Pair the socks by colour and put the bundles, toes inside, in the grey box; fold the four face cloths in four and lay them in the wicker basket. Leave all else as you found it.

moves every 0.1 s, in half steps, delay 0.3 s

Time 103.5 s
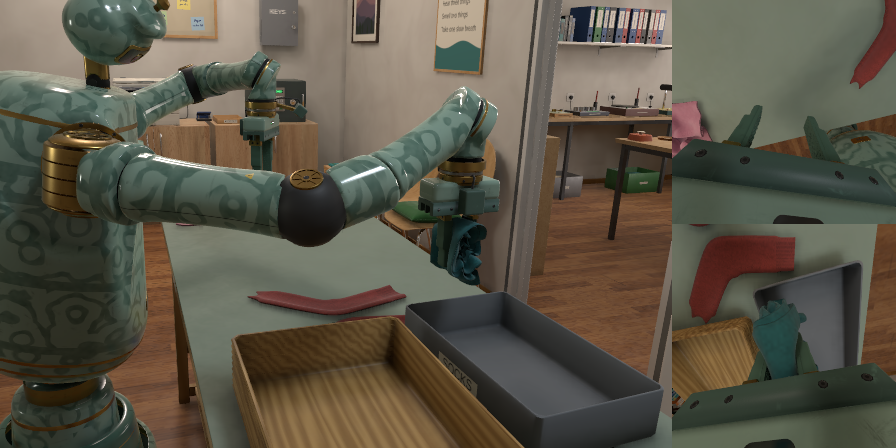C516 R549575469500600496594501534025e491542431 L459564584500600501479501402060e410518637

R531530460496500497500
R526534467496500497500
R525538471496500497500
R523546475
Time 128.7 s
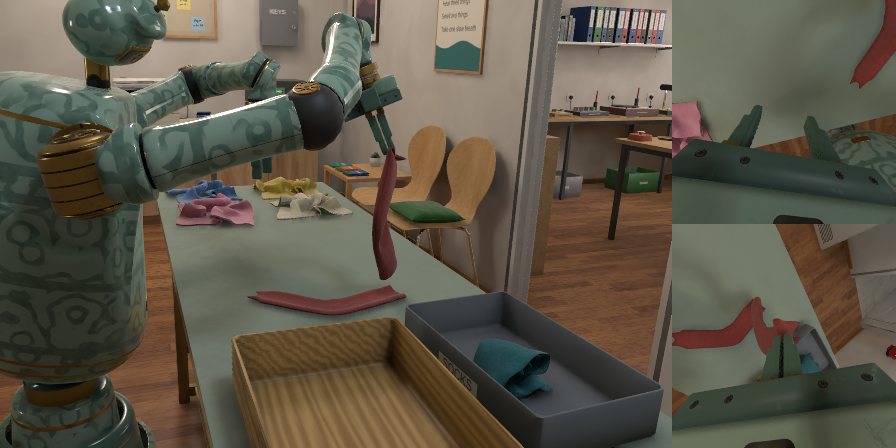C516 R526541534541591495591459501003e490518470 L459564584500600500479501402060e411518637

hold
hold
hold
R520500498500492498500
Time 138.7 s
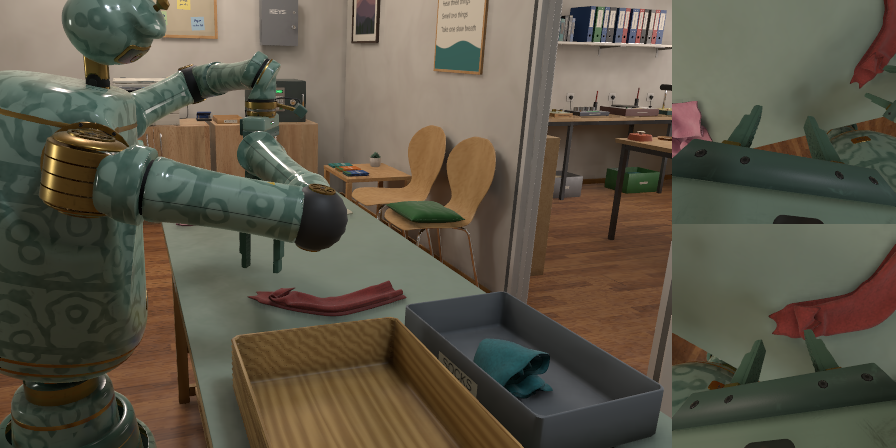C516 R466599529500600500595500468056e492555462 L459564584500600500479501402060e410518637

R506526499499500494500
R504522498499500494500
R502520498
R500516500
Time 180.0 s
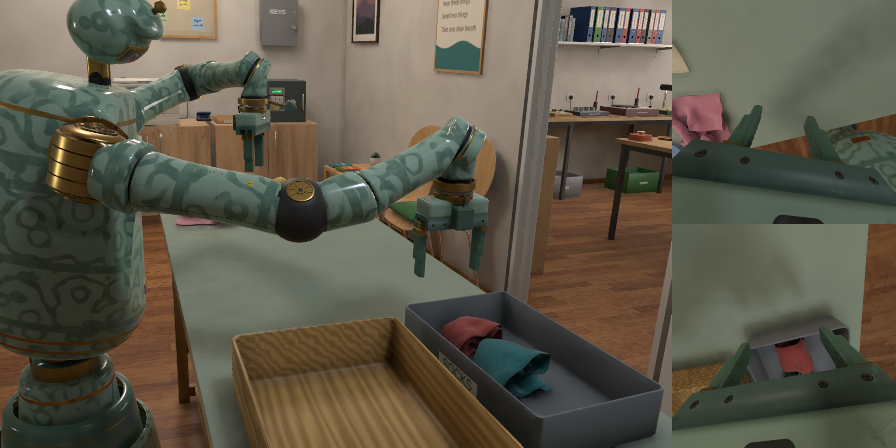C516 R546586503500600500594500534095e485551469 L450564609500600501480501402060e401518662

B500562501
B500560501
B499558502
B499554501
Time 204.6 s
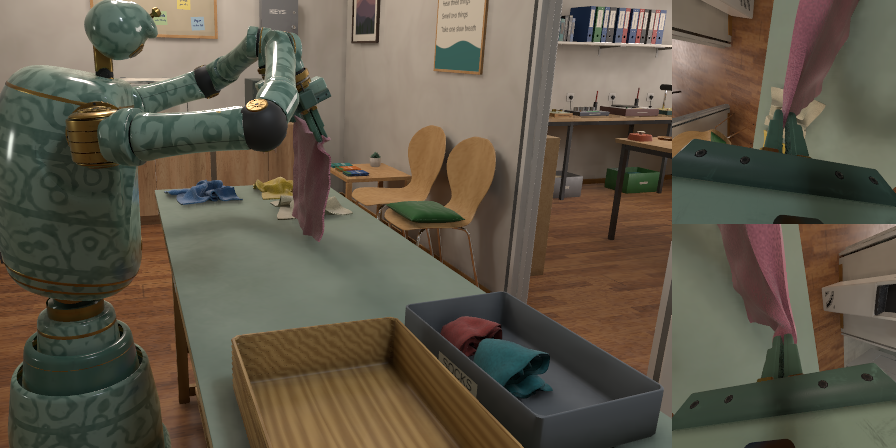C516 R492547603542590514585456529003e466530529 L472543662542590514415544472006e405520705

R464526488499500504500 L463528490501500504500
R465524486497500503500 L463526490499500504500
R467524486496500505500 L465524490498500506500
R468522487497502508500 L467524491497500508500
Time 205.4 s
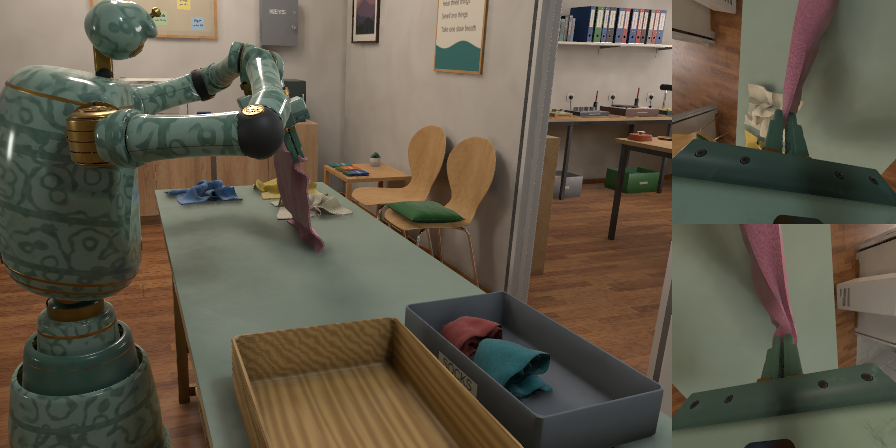C516 R478558598535593512588462529003e465532523 L459554657536593511412538471006e401522710

R468524487497500508500 L467522491497500508500
R468524487498500506500 L467522491498500506500
R468522487496502505500 L467522491500500506500
R468522487496502507500 L467522491499500508500
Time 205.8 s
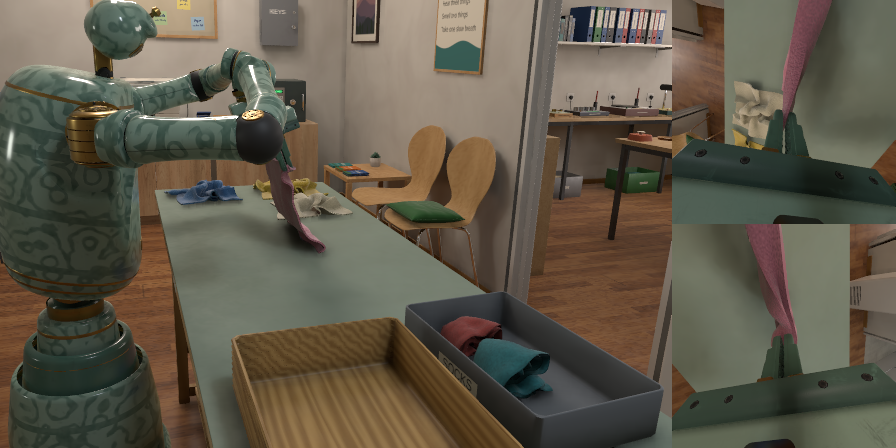C516 R472564596531594511589467530003e465534521 L452559655532594510410533470006e400523711

R468522489497500508500 L467522491497500508500
R468522489497500508500 L467522491497500508500
R468522487495500509500 L467522491497500508500
R467522486495500509500 L467522491497500508500e499512502
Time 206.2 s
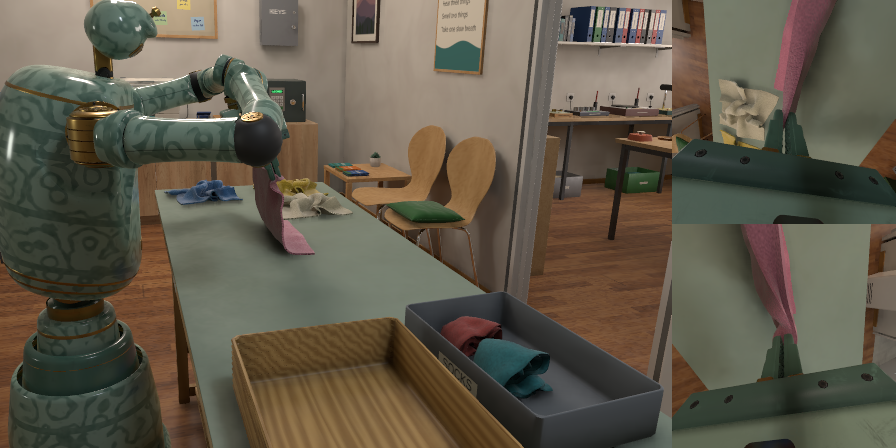C516 R465569594527596510591471530003e464535519 L445564653527596509409529470006e399524712

R468522487497500509500 L467522491499500510500e502512501
R468522487497500509500 L467522491499500510500
R467522486497500509500 L468522489497500509500
R466522488495500509500 L467522491497500509500
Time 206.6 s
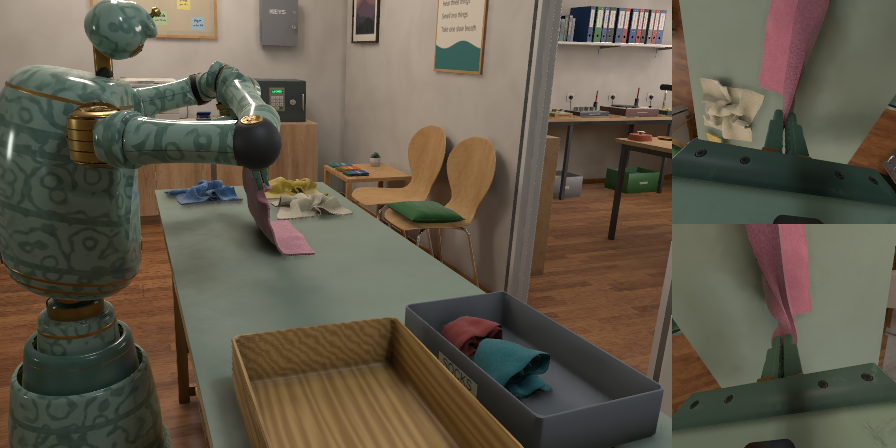C516 R459574591521597508592477531003e464536518 L439569651522597507408523469006e398526713

R468522489495500509500 L467522491497500509500
R468522487497500509500e499516497 L467522491497500509500
R467522486497500508500e499518497 L465522490499500508500
R468520487497500508500 L469520492499500508500
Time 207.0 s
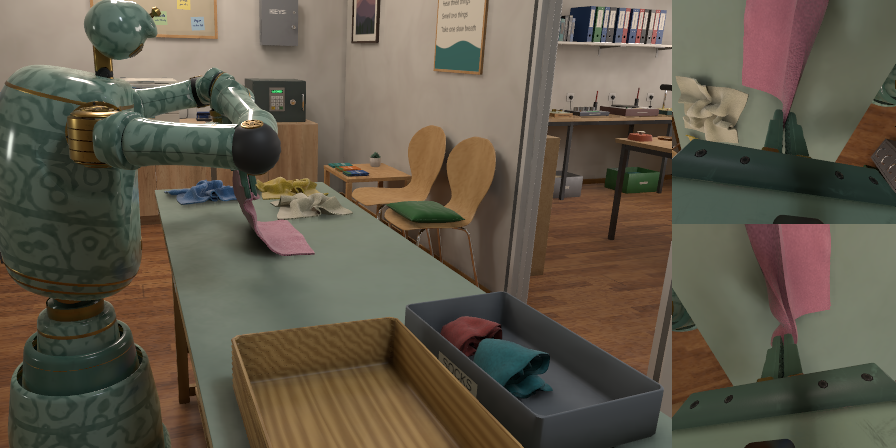C516 R452579589515599505594484532003e464538518 L432574648516599505406516469006e398528713

R482512492 L480512495
R492504497
R496500499497500501500
L498498499
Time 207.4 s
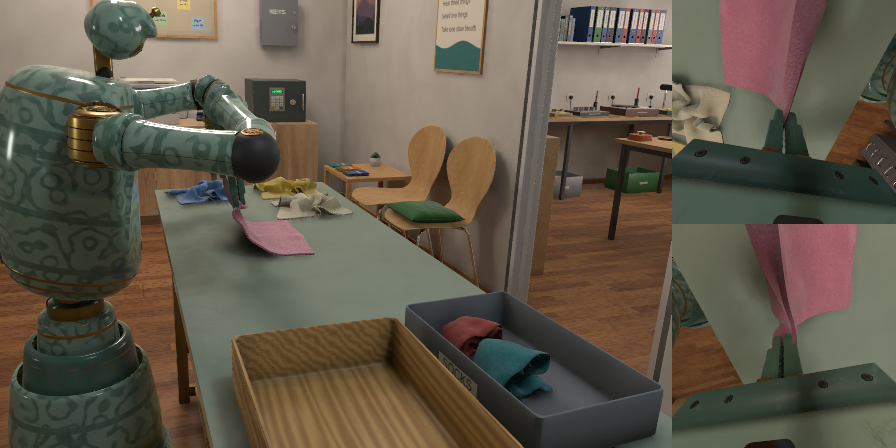C516 R446583587510599504594489532003e464541517 L427579647511599503406511469006e398530713

hold
hold
hold
hold
hold
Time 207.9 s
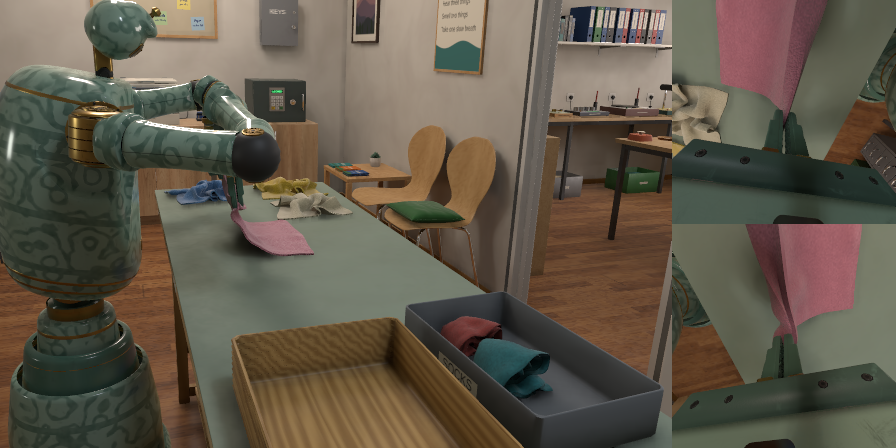C516 R446583587510599504594489532003e464541517 L426579646510599503406511469006e398530713

hold
R514500503499500502500 L514500507499500504500
R529500508499500504500 L530502512498500506500
R534504512498500506500 L535504514498498506500
R532504511498502506500 L533506514499500504500
R528504510499502504500 L532506513499500504500
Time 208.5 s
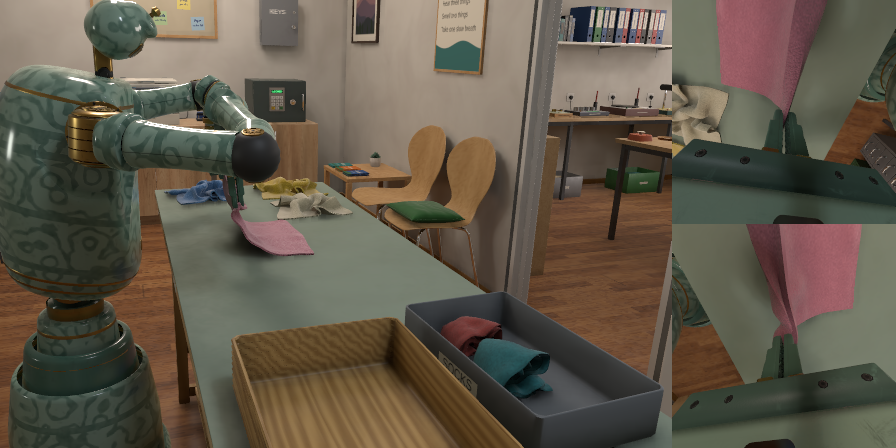C516 R448583588509600503594491532003e464542517 L429579647509600503405509469006e398531713

R528506510499500504500 L534506512498500506500
R530508510498500506500 L534510512498500506500
R530510510497500508500 L532512513498500506500
R528510510497500508500 L530514512499500508500
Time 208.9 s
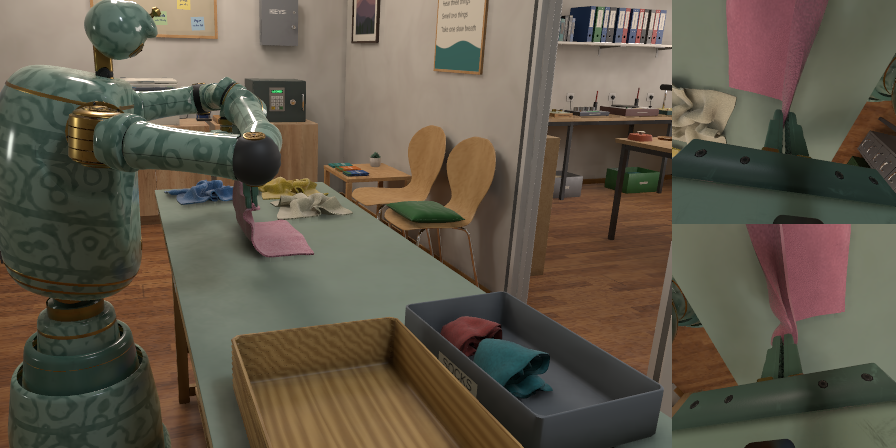C516 R455584590505600502595495531003e464543519 L436580650505600501405505468006e400533713

R526512509498500506500e501518511 L530516510499500508500
R527516507498500506500e501520515 L530520510497500508500e512526489
R526518509497500508500e501518515 L530522512498500506500
R526520509496500507500 L528524512498500506500
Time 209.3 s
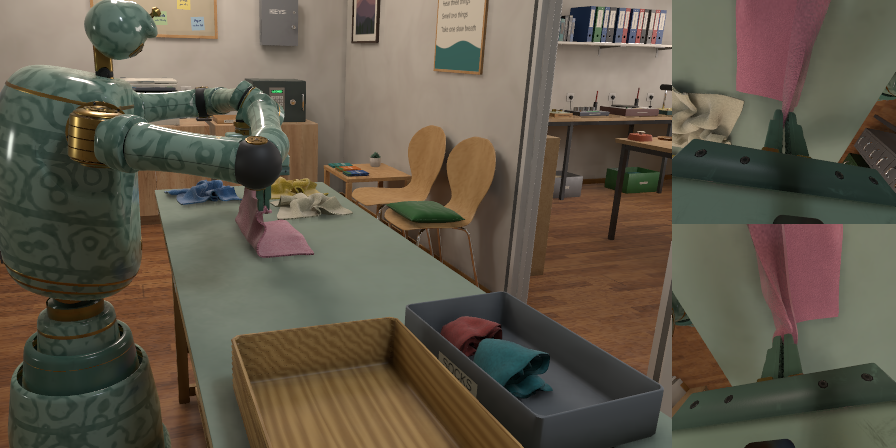C516 R461587593499600500595501531003e464546521 L444583652499600500405499469006e402536711

R525520508496500505500 L526524511497500508500
R521522507498500506500 L525526508497500508500
R521522507497500508500 L523526508498500506500
R519522506497500508500 L521526507498500506500
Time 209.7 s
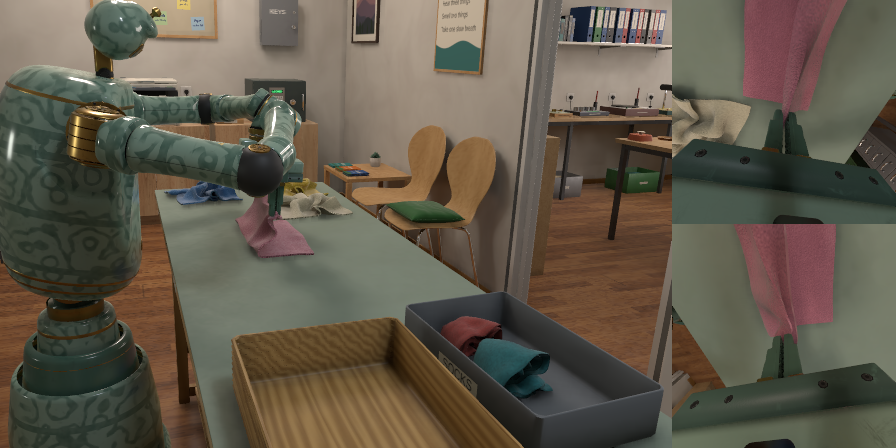C516 R467591595493600498595507531003e465550525 L450588655494600498405493469006e405541708

R517522506498500506500 L518528508498500506500
R518524504499500504500 L516530508498500506500
R515526505499500504500 L517530506498500506500
R513526505498500506500 L515532505500500506500
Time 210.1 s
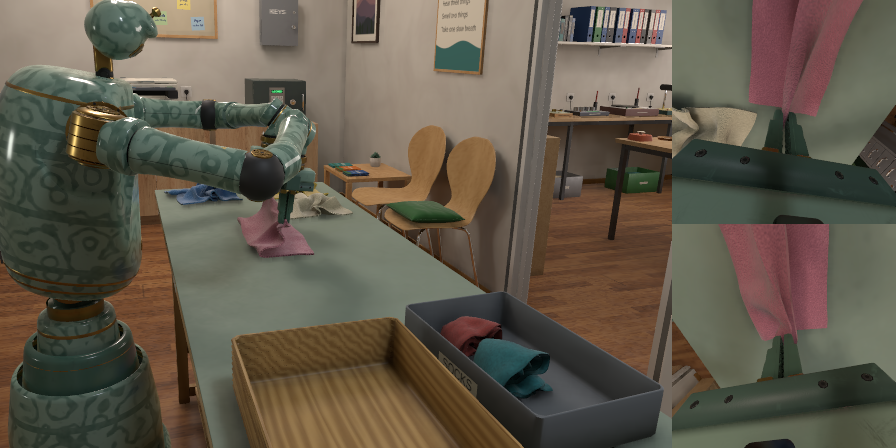C516 R472596596488599496594513531003e464553528 L455594656488599496406487469006e407545705

R513528505498500506500 L515534505500500506500
R511528504498500506500 L513534505499500504500
R509528503498500506500 L509534505499500504500
R506516502 L505520504
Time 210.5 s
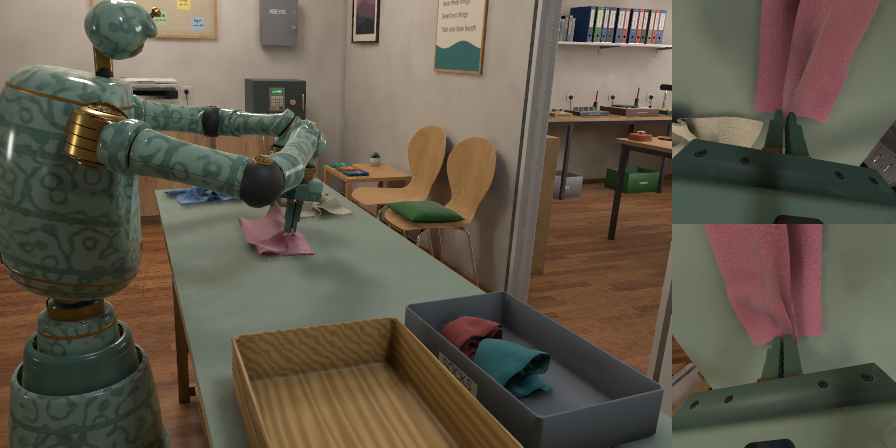C516 R475602597483598494593518531003e464557531 L459601657483598495407482469006e409550702

hold
hold
R498500499 L498498499
hold
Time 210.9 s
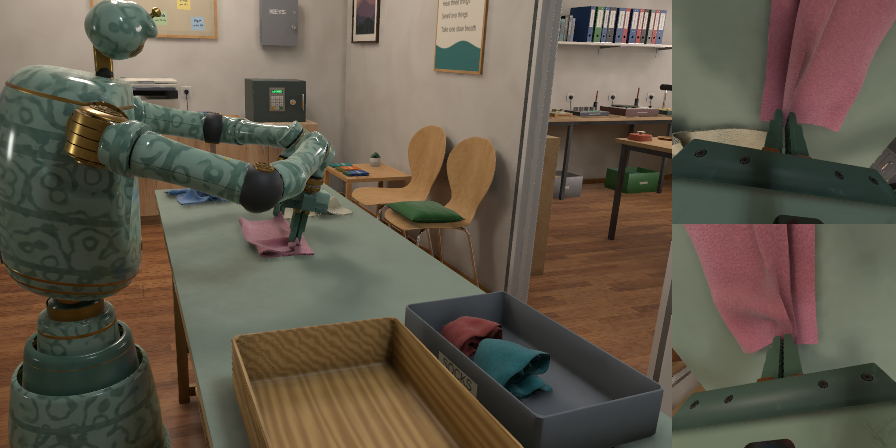C516 R477607598480598493593521531003e464559533 L461607658480598494407479469006e410553700

R500504500 L500504500
R502510501 L504510501
R506514502 L508514503
R508516501 L507516504
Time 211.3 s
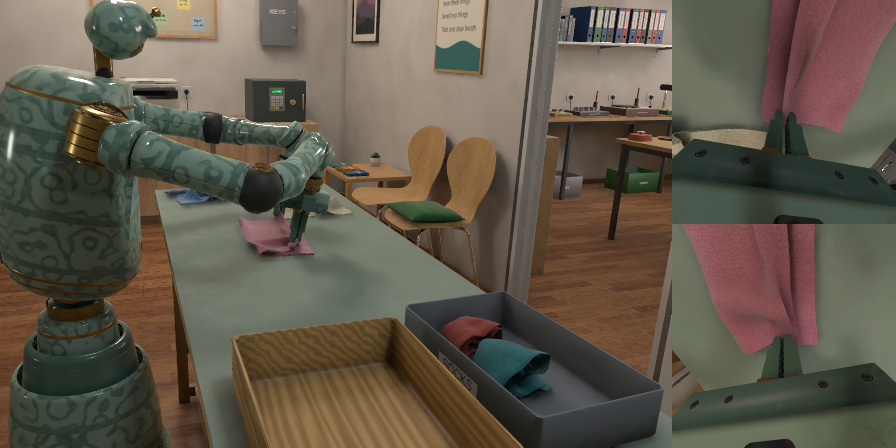C516 R477607598480598493593521531003e463559533 L461607658481598494407480469006e410553700

R504512499 L504514501
R500506500 L502506501
hold
hold
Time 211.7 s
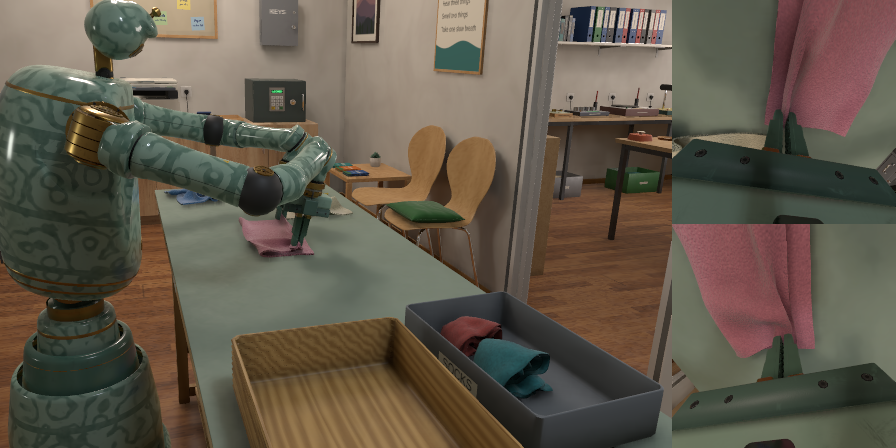C516 R478610598480598493593521531003e463561534 L463611659481598494407480469006e410555699

R502504501500500500510 L502498501500500500504
R506502502500500500516 L506498502500500500513
R508500503 L508498503
R508498503501500498509 L508496503500500500510
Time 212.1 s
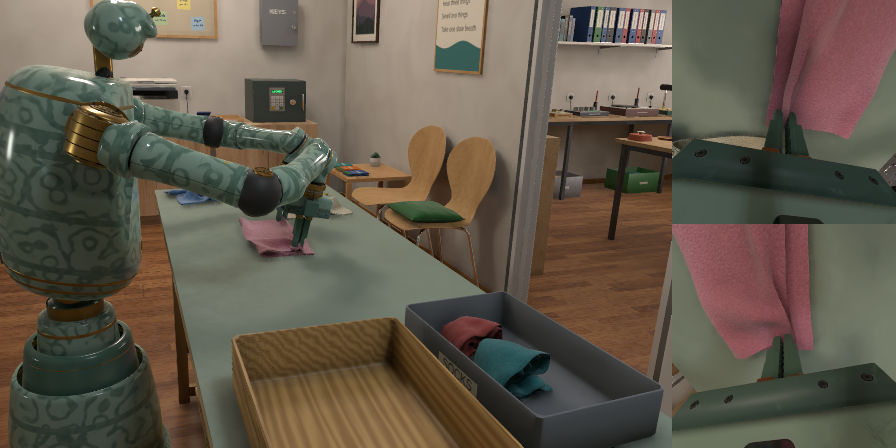C516 R479610598480598494593521531012e463561534 L463611659481598494407480469009e411555698

R508496503e498506506 L508494503
R508490503501500498506 L508488503501498498506
R508466503502504494500 L507464504504490495500
R507444498502506488500 L506444506506484489500
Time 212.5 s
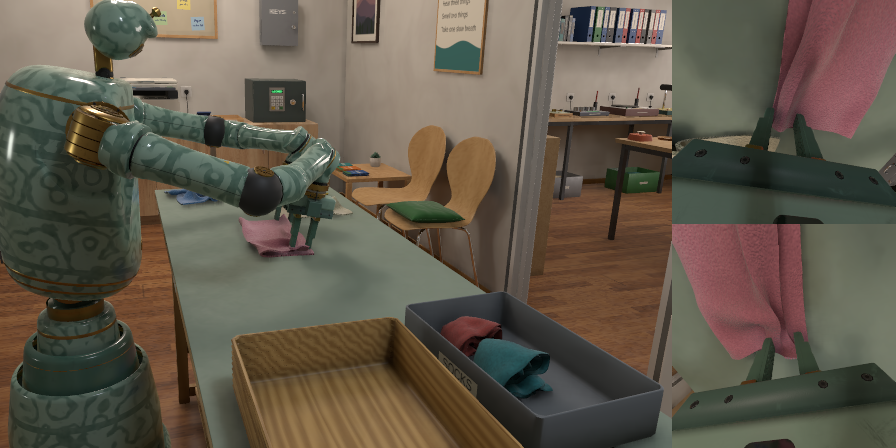C516 R481610599480598494593521531028e463562536 L465610660481598494407479469029e411555697

R504446495502508488500 L502454505505478491500
R502460494500510494503 L499476502504472495503
R503470492501510496500 L499488502503468497500
R501472490501510498500 L497490501503468499500
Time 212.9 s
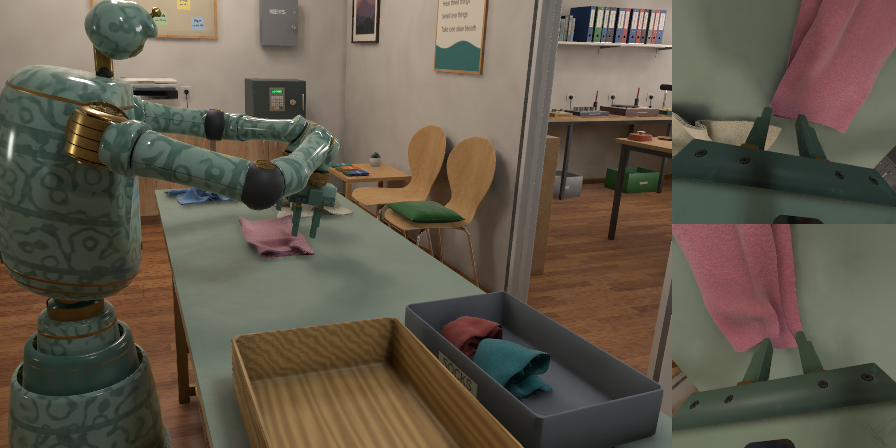C516 R482601599487599496595514527034e464556533 L466602661487599495410486458035e411549700

R500472487499510497500 L496492501503468499500
R501474485499512497503 L494492500503468499500
R501476484501512498500 L494492500503468499500
R502476482501510496500 L494492500503466499504
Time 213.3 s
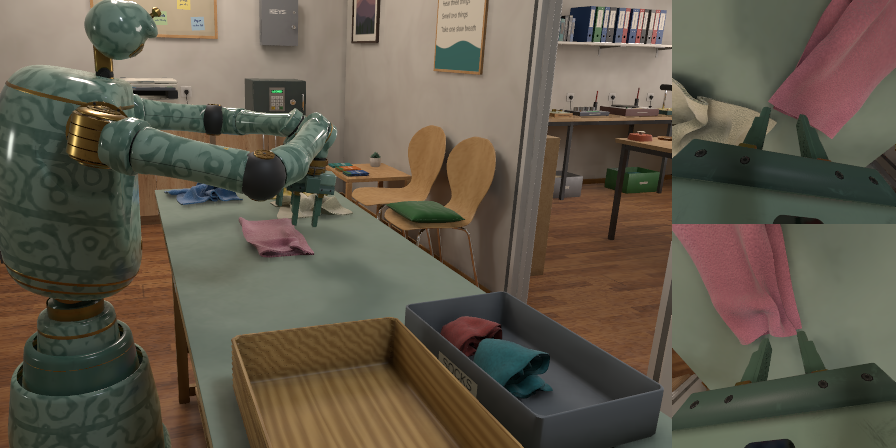C516 R483595597489599497597511520037e465551531 L466600661490599494423488437038e410546702

R501478479499510496500 L492494499503468499500
R500480477499510497500 L492494499503468497503
R500482477501510498500 L492494499503468497500
R499482472501510498504 L490494499503468499500
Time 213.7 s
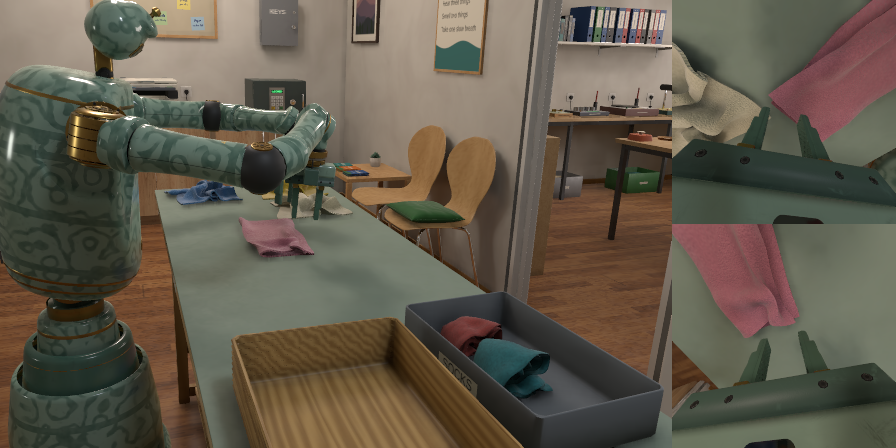C516 R483590593492600498599508511040e465547526 L465598661492600494441491420042e408543704

R500482470501512498500 L486496497503468499500
R498484470499512497503 L487496495503468499500
R496486467499510497500 L486496497503468499500
R497488465499510497500 L484496497503468499504e493496508
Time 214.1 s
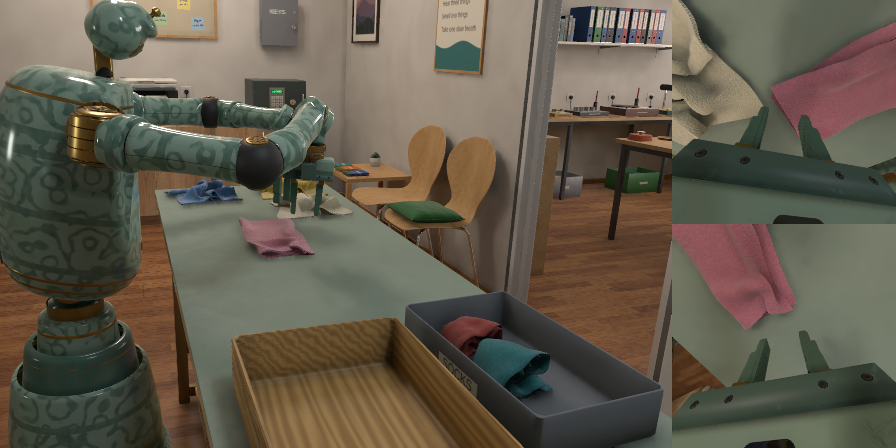C516 R484586587494600499600506503044e464544519 L463597661495600495462494408043e406541706

R496488463501510498500 L483496494503468499500
R497490461501510498500 L481498494503468499500
R495490458499510496500 L479498495503468499500
R492492455499510496504e482500460 L477498494503468499500
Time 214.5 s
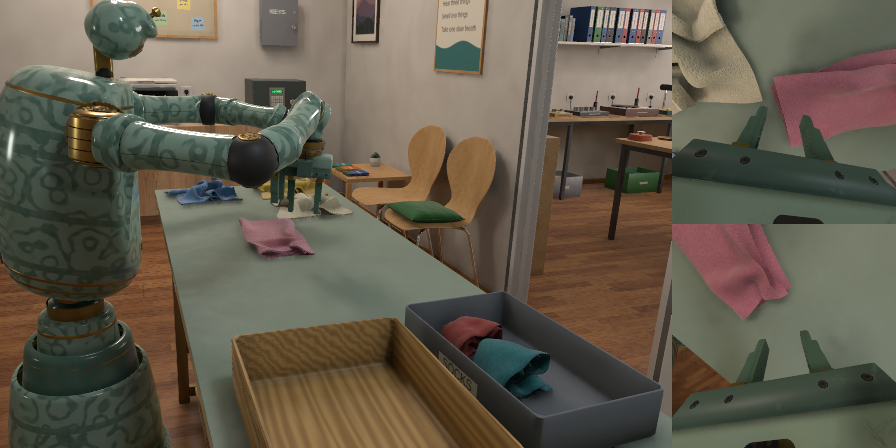C516 R483583579496600499600504495045e462542512 L459597660497600496487496401047e405539708

R491494452501512498500 L475496492503468499500
R492496451501512498503 L474498491503468499503
R490496450499510497500 L472500490503468499500
R489496452499508497500 L472500490503470499500
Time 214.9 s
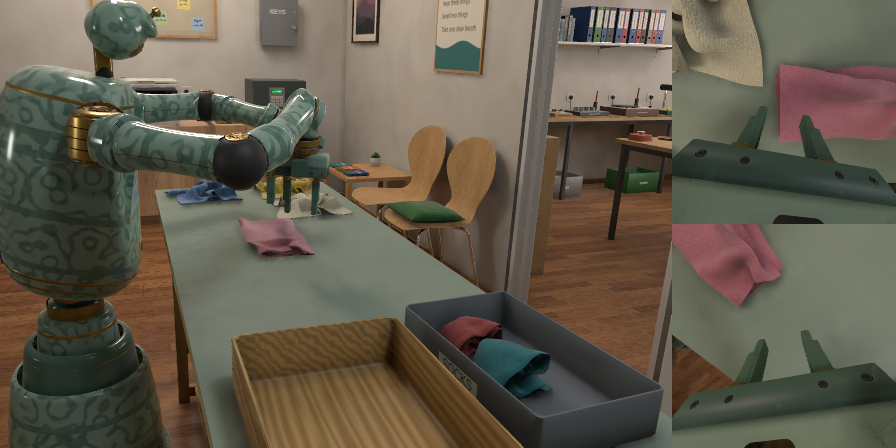C516 R482582570498600500599502486049e458542502 L455597659499600498512498401047e403536710

R493498470500506500500 L481498494502482501500
R498500489
hold
R499500502498500499500
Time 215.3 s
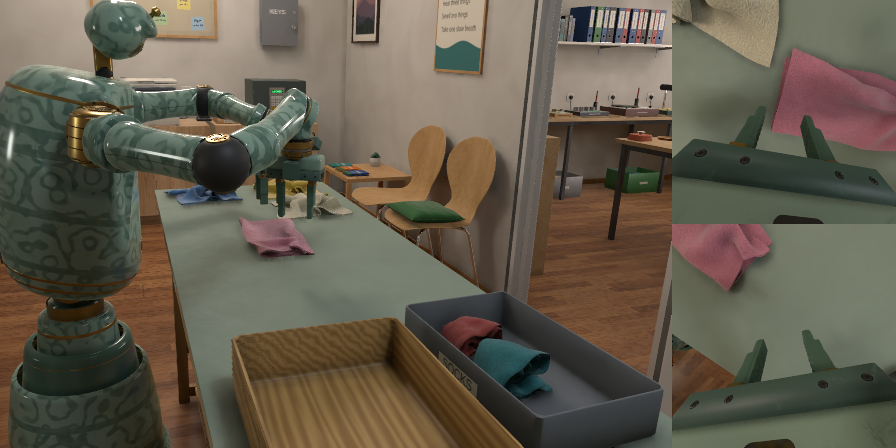C516 R480581560500600501598500480050e453541494 L449597657500600500532500405050e402533711

R498498499
R498498499
hold
hold
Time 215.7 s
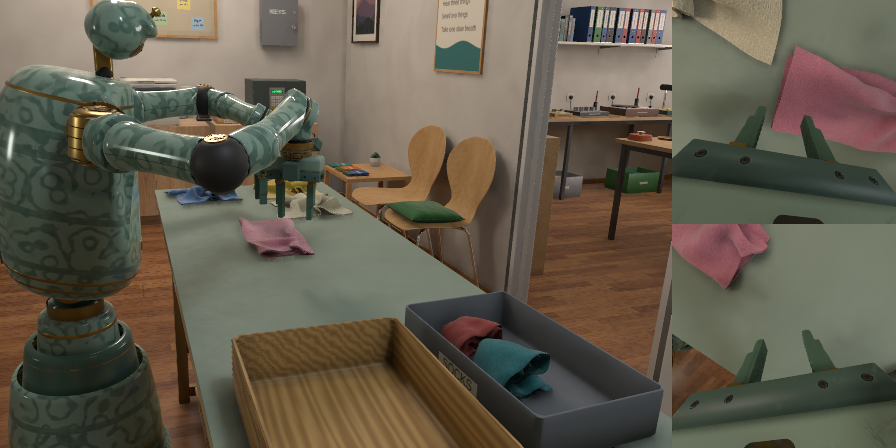C516 R480581560500600500598500480050e453541494 L449597657500600500532500405050e402533711

hold
R488506521500514500496 L500504500499500497500
R477512543500528500492 L504508499
R474514550500532500500 L506510502498500499500
R477514549502534501497 L504510499496500499497
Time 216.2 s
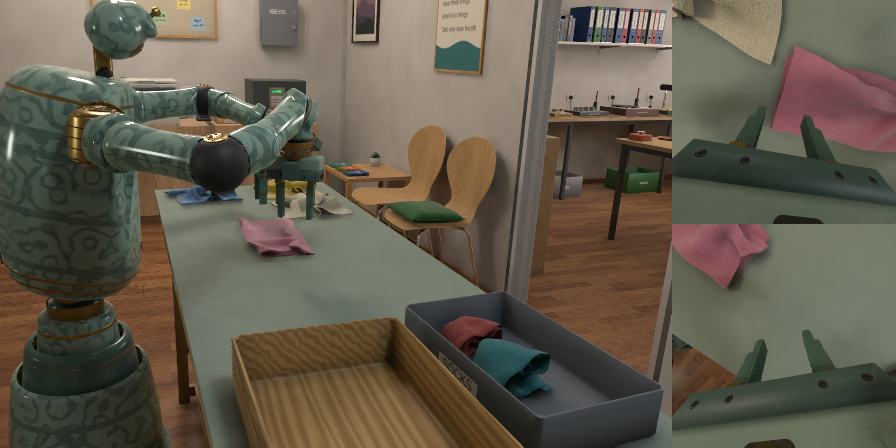C516 R479582562500600500597500475046e454541495 L449597657500600500532500405050e401534711

R478516545502534501500 L504510499
R478518545499534502496 L504510499498500499500
R481518542499532502500 L504510499496500499500
R482518540502532501496 L502512501
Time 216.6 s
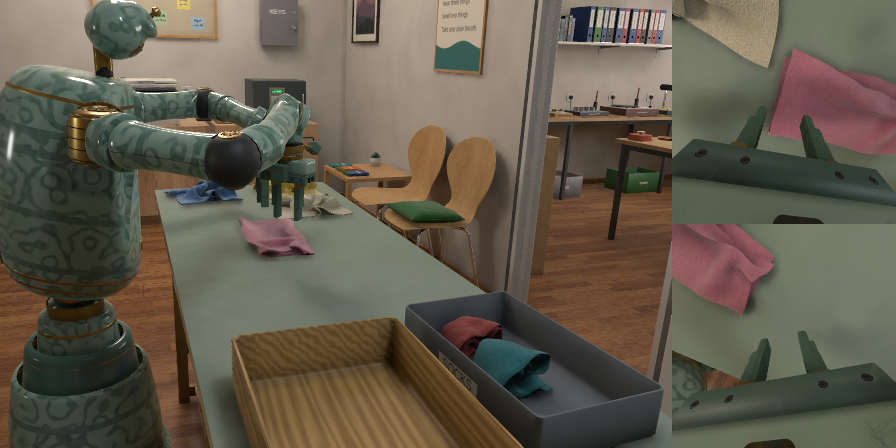C516 R474586573500600500587500451039e458540502 L451599657501600498532498405047e401536711

R483520538500534500500 L502512501498500499500
R484520535500534500497e512510534 L502510501498500499500
R486520533502532501500 L502510501496500499497
R487522532502532501497 L500512500
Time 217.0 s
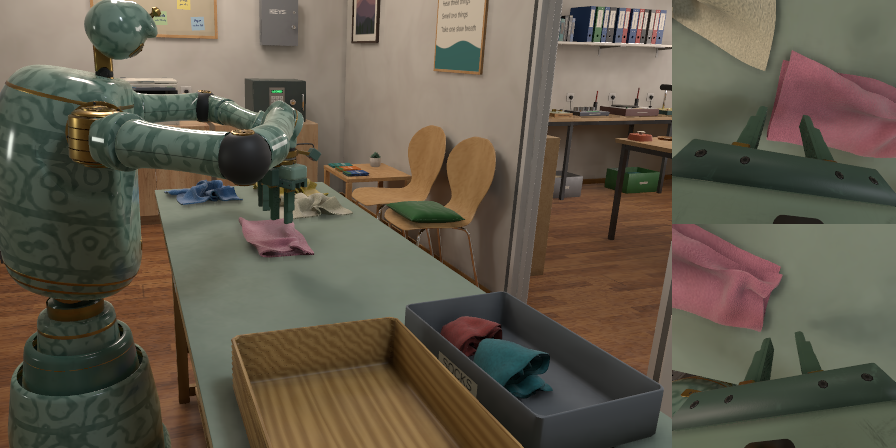C516 R470590582500600499572500431031e461540510 L452602657501600496532496405047e401538711

R488524528500532500500 L500512500498500499500
R491524526500528500500 L501510498498500499500
R491524526502522501500 L501512498497500497500
R492526525500516500500 L498514499
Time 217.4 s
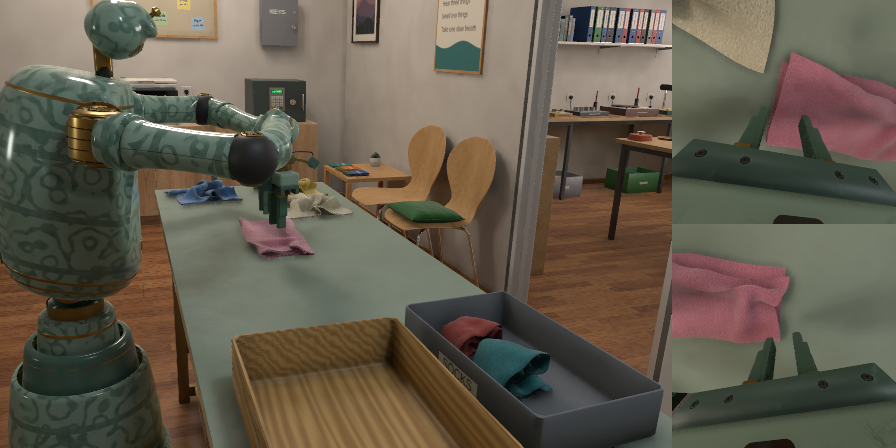C516 R468595589500600500553500415025e463542516 L452605657502600494532494405044e401541712

R494530523500514500500 L497512501498500499500
R497530520500514500500 L500512500496500499500
R499528515502514501500 L501512498
R501524511502512501500 L498512499498500499500
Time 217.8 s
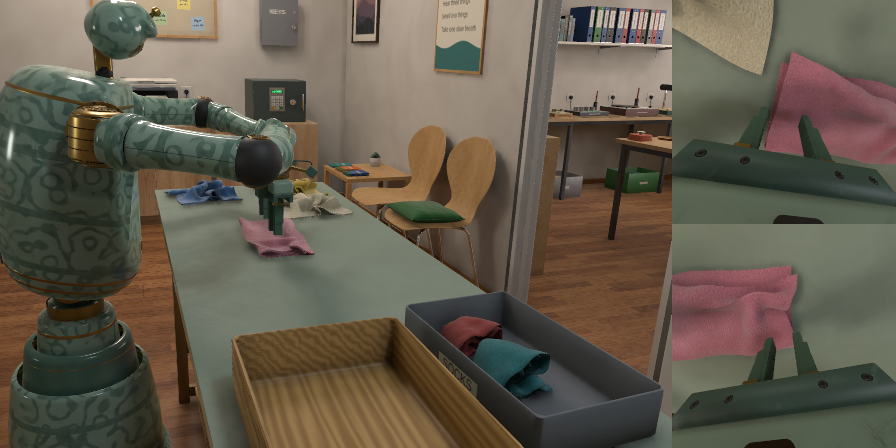C516 R466602595500600500540500408025e465545522 L452608657503600492532492405044e400543712

R502520505500508500500 L498512499
R506516502 L498510499
R508514503 L498510499
R509514503 L498510499
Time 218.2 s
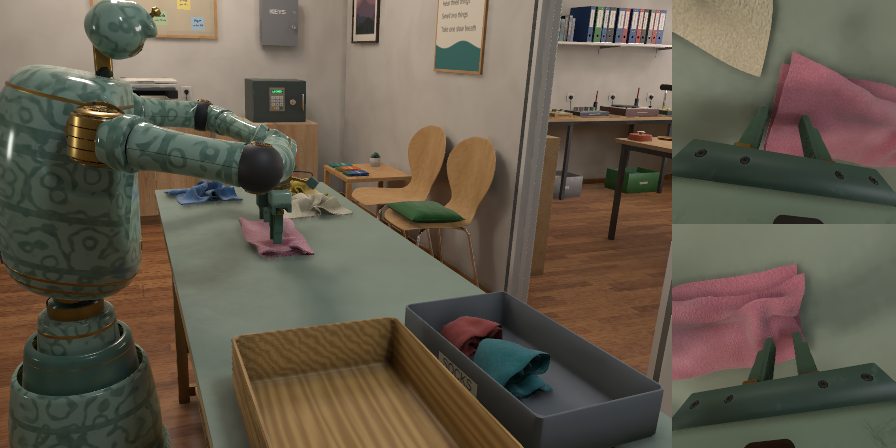C516 R467607597500600500531500405025e465548524 L452611657503599490532490406044e399545713

R509512503 L500510500
R509510503 L498510499
L498508499
hold
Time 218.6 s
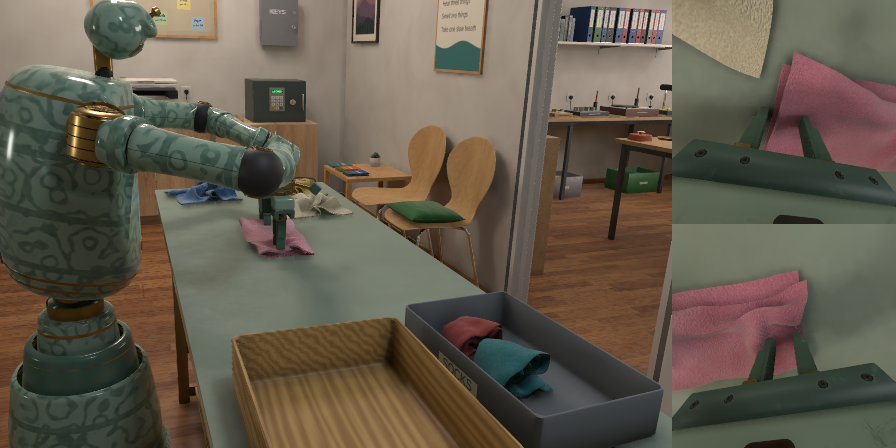C516 R469611598500600500531500405025e464550525 L452613657504599490531489406044e399546712

hold
R509500503
R519500506
R521500507
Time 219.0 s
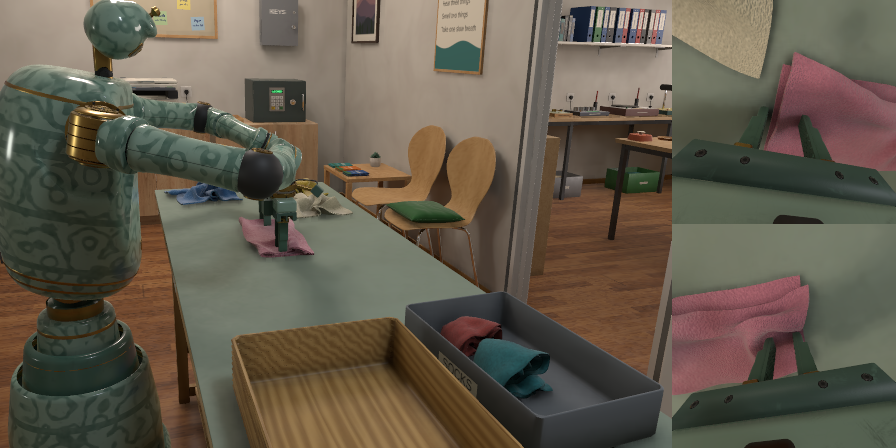C516 R469611598500600500531500405025e464551526 L452613657504599490531489406044e399546712

R521500507
R521500507
R521500507
R521500507
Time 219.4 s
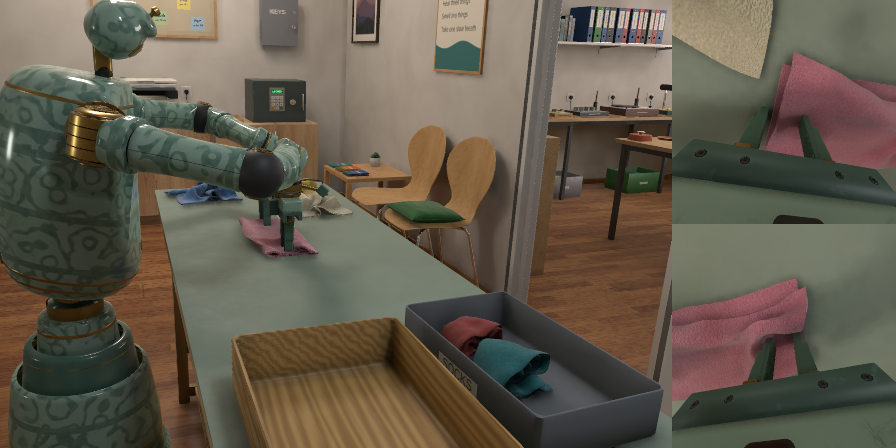C516 R474612599500600500531500405025e465551527 L452613657504599490531489406044e399546712

R523500508
R523500508
R521500507
R521500507
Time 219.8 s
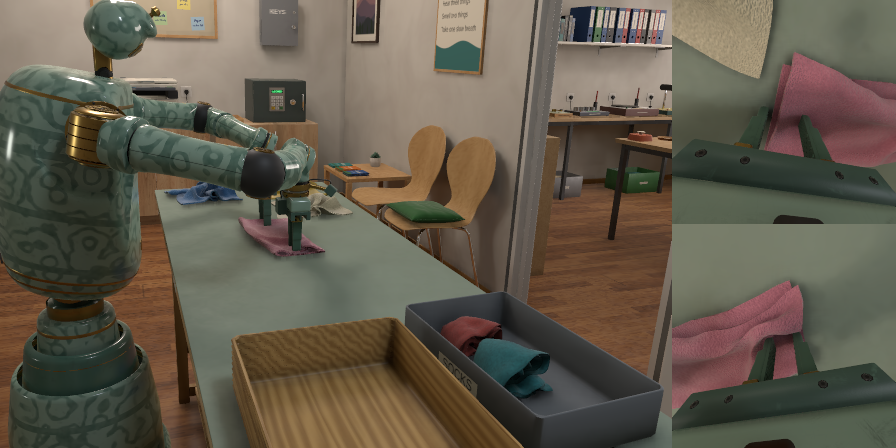C516 R478612601500600499531500405025e465551530 L452613657504599490531489406044e399546712

R523500508
R523500508
R525496507
R528486505
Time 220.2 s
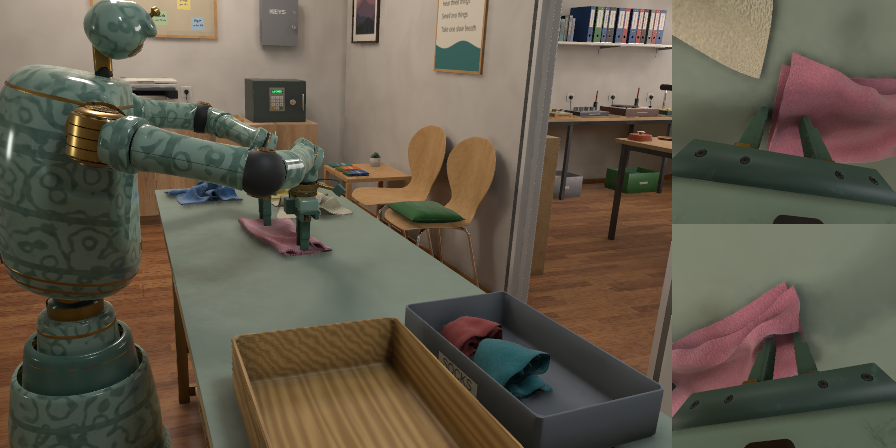C516 R483612603500600499531500405025e465551532 L452613657504599490531489406044e399546712

R528478503
R522472497
R515468488501500498506
R510466478
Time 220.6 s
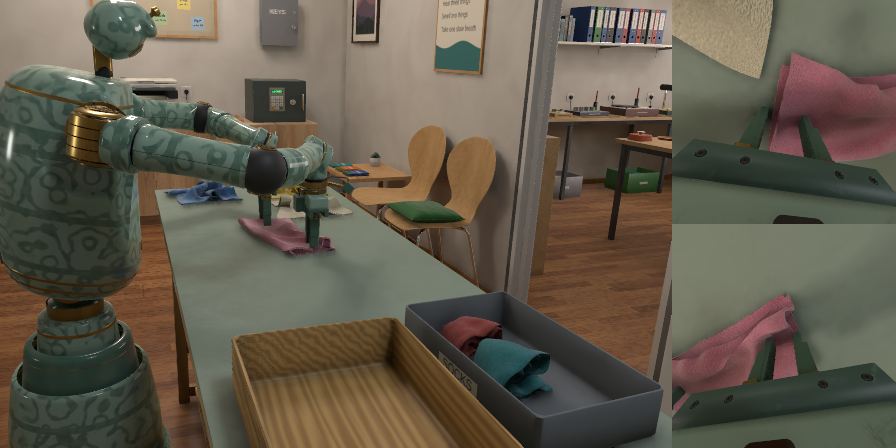C516 R489609604500600499531500405025e466550535 L452613657504599490531489406044e399546712

R507464468500500500505
R506462458
R505460449500500500504
R502458437e492484444
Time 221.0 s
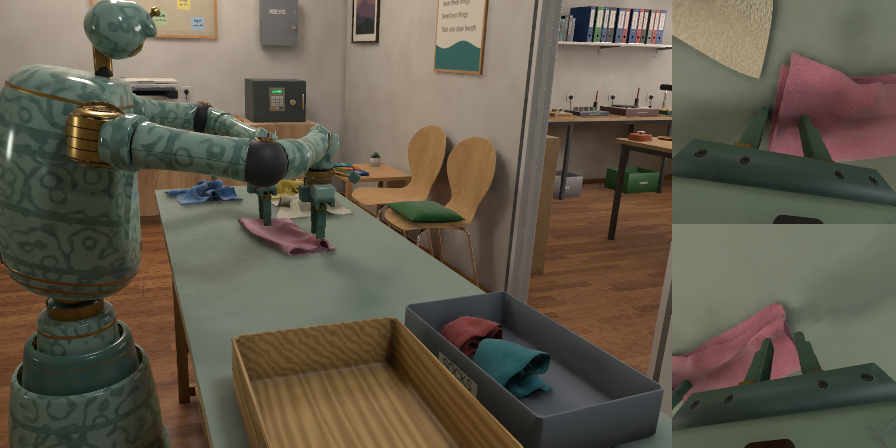C516 R491602599500600500531500405036e466546531 L452613657504599490531489406044e399546713

R501456429500500500505
R496454418
R492456417
R493472447
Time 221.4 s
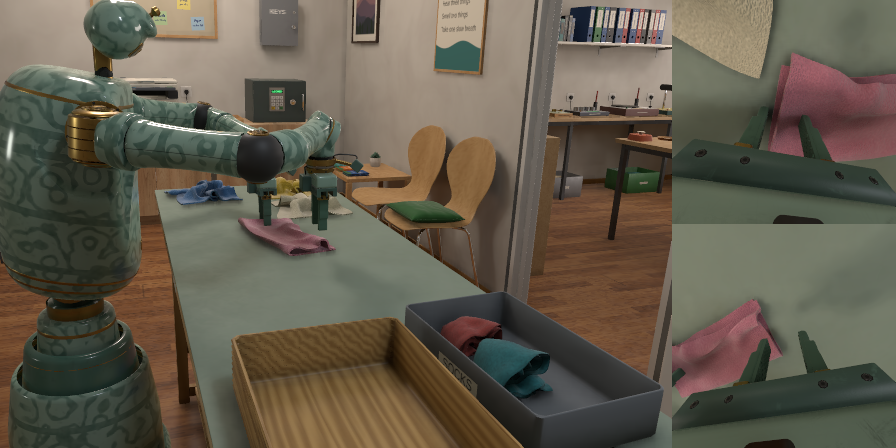C516 R492592586501600500531500405045e464541518 L452613657504599490531489406044e399546712

R498492482
hold
R500500500
R501500504499498502494
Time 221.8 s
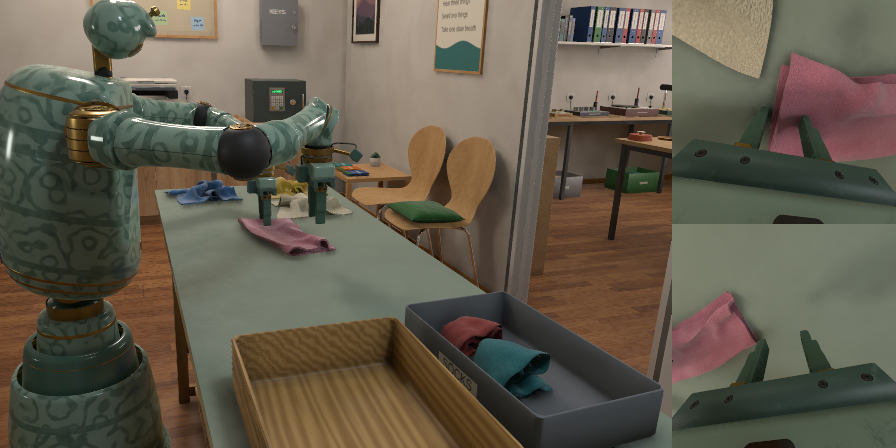C516 R491586574501600501531500405045e461538508 L452613657504599490532489406043e399546712

R504508531500492500500
R507518560500486500490
R510520571500484500500
R509520566500484500493
